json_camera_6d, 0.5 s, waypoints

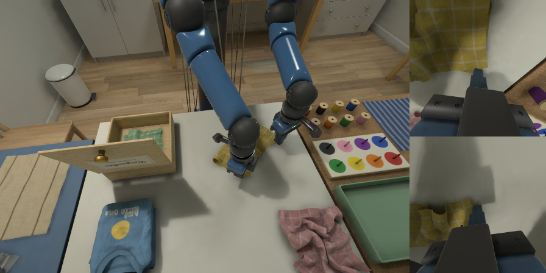R 118 125 636, 10 61 79, -51 71 -48, 0. L 278 13 710, 3 58 81, 86 -44 28, 0. Base. Camera 609, -4 -58 -81
{"right": {"position": [0.118, 0.125, 0.636], "rotation": [0.852, 0.357, -0.383, -0.514, 0.710, -0.481], "gripper": 0.000}, "left": {"position": [0.278, 0.013, 0.710], "rotation": [-0.517, -0.686, 0.513, 0.856, -0.437, 0.277], "gripper": 0.000}, "base": [0.000, 0.000, 0.000]}

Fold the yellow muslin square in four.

{"right": {"position": [0.113, 0.129, 0.636], "rotation": [0.787, 0.436, -0.436, -0.609, 0.661, -0.439], "gripper": 0.000}, "left": {"position": [0.291, 0.005, 0.717], "rotation": [-0.571, -0.656, 0.494, 0.821, -0.479, 0.311], "gripper": 0.001}, "base": [0.000, 0.000, 0.000]}
